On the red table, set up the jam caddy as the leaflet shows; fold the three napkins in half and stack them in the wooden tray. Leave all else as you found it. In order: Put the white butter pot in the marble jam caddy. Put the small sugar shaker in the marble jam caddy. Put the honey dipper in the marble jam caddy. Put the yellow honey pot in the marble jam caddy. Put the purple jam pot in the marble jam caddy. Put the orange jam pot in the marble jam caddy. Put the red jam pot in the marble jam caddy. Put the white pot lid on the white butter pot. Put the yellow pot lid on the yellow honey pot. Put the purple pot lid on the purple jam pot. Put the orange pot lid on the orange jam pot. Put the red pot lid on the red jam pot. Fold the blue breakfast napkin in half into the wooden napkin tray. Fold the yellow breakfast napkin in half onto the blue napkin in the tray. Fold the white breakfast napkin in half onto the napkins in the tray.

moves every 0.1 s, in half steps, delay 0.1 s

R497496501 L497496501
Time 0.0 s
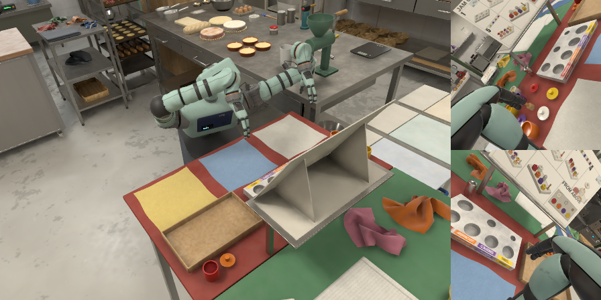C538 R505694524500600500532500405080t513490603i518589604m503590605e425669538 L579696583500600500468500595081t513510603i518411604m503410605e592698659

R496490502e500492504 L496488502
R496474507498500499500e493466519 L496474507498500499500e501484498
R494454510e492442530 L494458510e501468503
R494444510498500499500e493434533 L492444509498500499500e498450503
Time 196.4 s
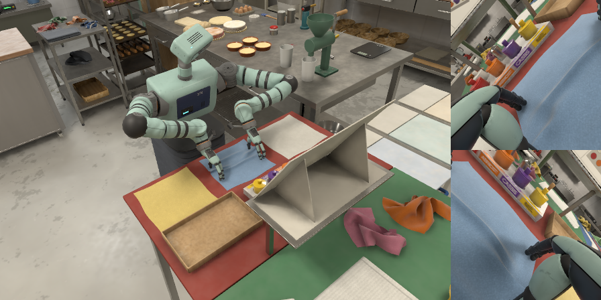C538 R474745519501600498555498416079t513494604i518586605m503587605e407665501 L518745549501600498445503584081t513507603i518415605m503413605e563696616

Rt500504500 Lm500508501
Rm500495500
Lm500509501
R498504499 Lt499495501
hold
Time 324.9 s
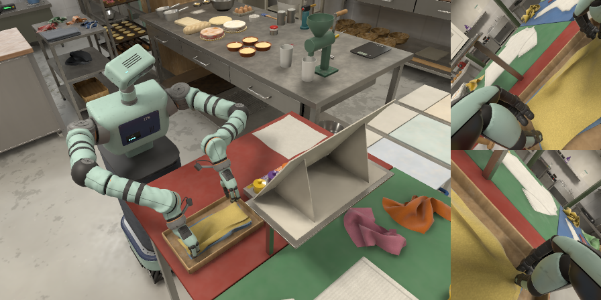C538 R456742417501600498558497419000t512534603i518544605m504545604e372679456 L489728465500600500441501581018t513476605i518446605m503446605e501694554

Rt501501500m500500501
Ri500499499
R498494503498500499500t501500500i500499500m500501500
R498492503t501499500i500500501
R498490503498500499500m500501500
R498488503497500498500t501499501
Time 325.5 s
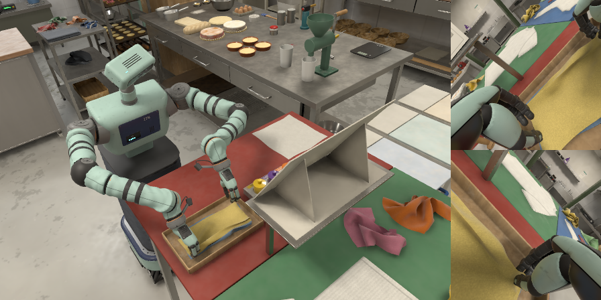C538 R456742417502600497558497419000t512533603i518545605m504545605e371678456 L489728465500600500441501581018t513476605i518446605m503446605e501694554

R499484502495500497500
R499482502495500497500
R496482502493500496500m500499500
R497482501494500494500
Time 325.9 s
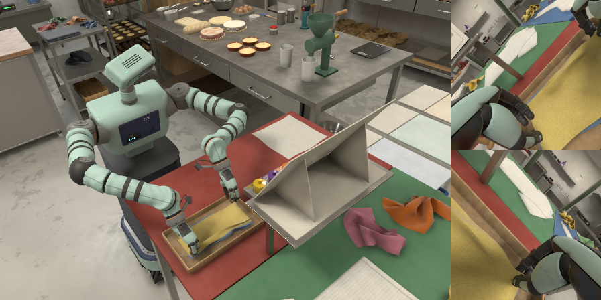C538 R457739417504600493558492419001t513532604i518545606m504546605e370676456 L489728465500600500441501581018t513476605i518446605m503446605e501694554

R501484498494500494500
R503488495490500494500t500501500
R505492491488500493500
R505496491489500491500
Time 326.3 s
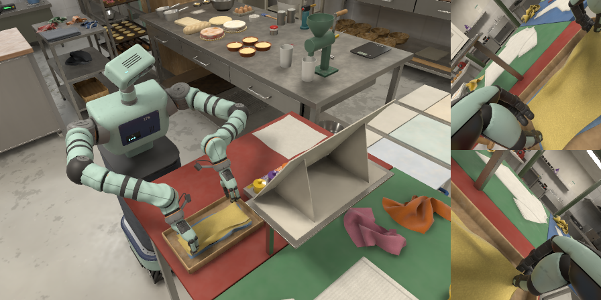C538 R457736416509599487558484420000t513532605i518545606m504545605e369675456 L489728465500600500441501581018t513476605i518446605m503446605e501694554

R504500493491500492500i500499500
R503502495492500493500
R502502497
R502502497497500498500m500499500
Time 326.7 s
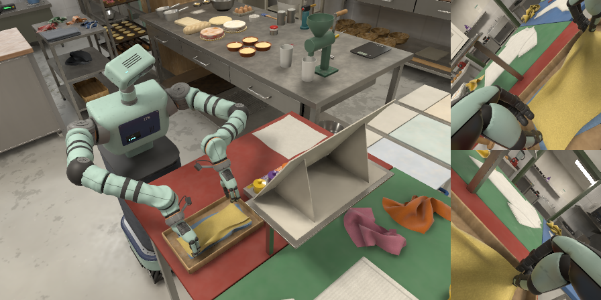C538 R459737414514597481557476421000t513532605i518545606m504545605e369677455 L489728465500600500441501581018t513476605i518446605m503446605e501694554

R501500498497500498500
R500500500497500498500
hold
hold
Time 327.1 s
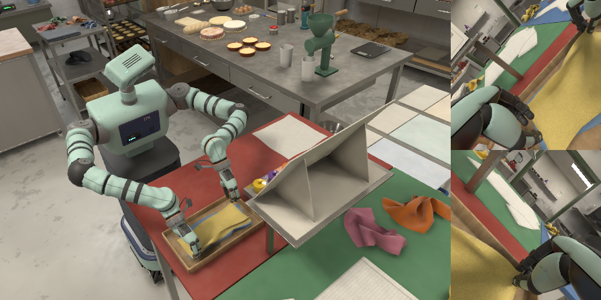C538 R460738413515596478557474422000t513532605i518545606m504544605e370678455 L489728465500600500441501581018t513476605i518446605m503446605e501694554

hold
R498502503
R499506502
R497504501
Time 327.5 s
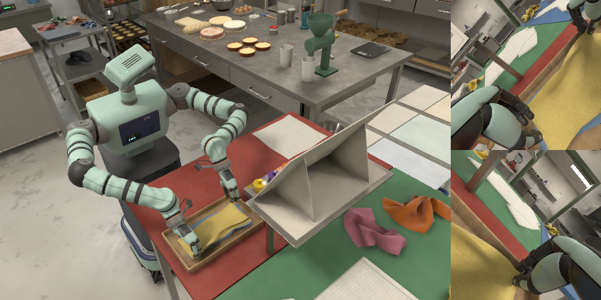C538 R460739413515596478557474422000t513532605i518545606m504544605e370679455 L489728465500600500441501581018t513476605i518446605m503446605e501694554

R496502502
Rt500499500i500501500m500502501
Rt500497500i500504500m500505500
R498496503t500495500i500507500m500507500
